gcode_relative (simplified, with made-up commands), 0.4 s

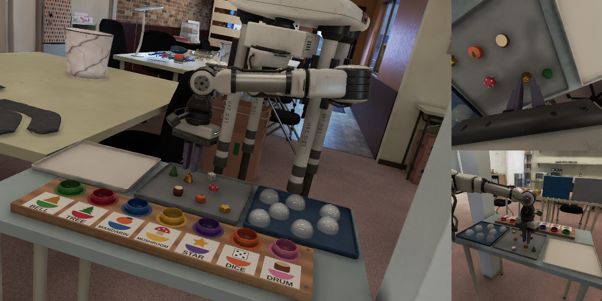R 612 -20 48, 0 0 -100, 0 -100 0, 15. Base. Camera 1405 417 411, -87 -38 -32, -45 88 17

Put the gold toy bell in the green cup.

G91 G1 X0.5 Y0.3 Z-11.3 A0.0 B0.0 C0.0 S9.3
